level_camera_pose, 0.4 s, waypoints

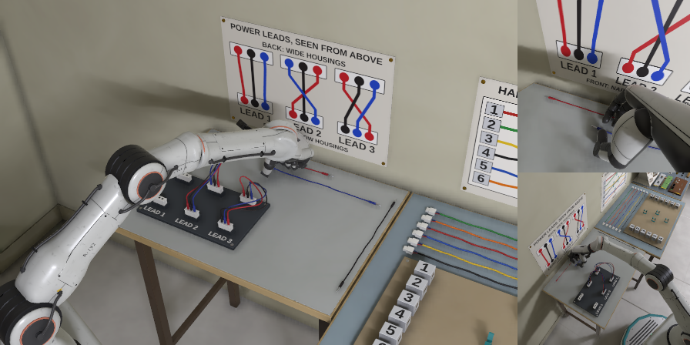R -32 1242 1510, -32 92 22, 57 0 82, 5, tips 24 47 155, 26 86 157, 9 62 105, -14 57 94, -30 55 85. Base. Camera 2030, -4 64 77, 100 6 0
R492811627468592522557500582005t500500500i500500500m500500500r500500500l500500500 B500500500

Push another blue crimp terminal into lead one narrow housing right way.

R492813627468592522557500582005t499500500i499499499r500500499
